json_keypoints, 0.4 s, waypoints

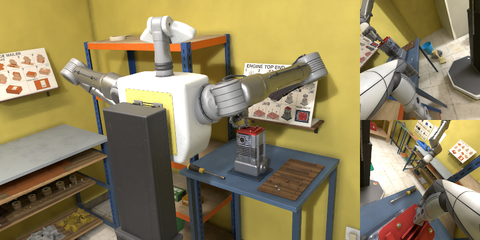R 557 -6 242, 0 -1 -100, -40 92 -1, 0, tips 18 42 123, 19 61 124, 7 48 68, -11 46 60. L 311 359 117, 0 0 -100, -30 95 0, 74, tips 9 10 133, 16 -112 134, 6 -47 81, -11 -43 72. Base. Camera -827 -788 817, 73 61 -31, 62 -78 -8
{"right": {"points": [556.9, -4.3, 362.1, 561.5, -14.7, 242.2, 553.4, 3.6, 242.0], "thumb": [18.2, 41.9, 122.5], "index": [18.9, 61.0, 124.1], "middle": [7.3, 48.3, 67.9], "ring": [-10.7, 46.4, 60.4]}, "left": {"points": [310.6, 358.6, 236.8, 296.6, 403.6, 116.9, 324.8, 314.3, 116.7], "thumb": [8.7, 10.2, 133.0], "index": [16.4, -112.5, 134.2], "middle": [6.2, -46.8, 80.7], "ring": [-10.7, -43.4, 71.9]}, "base": [0.0, 0.0, 0.000]}

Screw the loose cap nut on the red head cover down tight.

{"right": {"points": [557.2, -6.0, 360.3, 557.0, -15.9, 240.3, 556.1, 4.1, 240.3], "thumb": [18.2, 41.0, 122.5], "index": [18.9, 62.1, 124.2], "middle": [7.2, 48.4, 67.8], "ring": [-10.6, 46.4, 60.3]}, "left": {"points": [311.2, 359.0, 236.7, 297.1, 404.2, 116.8, 325.4, 314.7, 116.5], "thumb": [8.8, 10.4, 133.3], "index": [16.6, -112.6, 134.2], "ring": [-10.7, -43.4, 71.8]}, "base": [-0.1, 0.0, 0.000]}
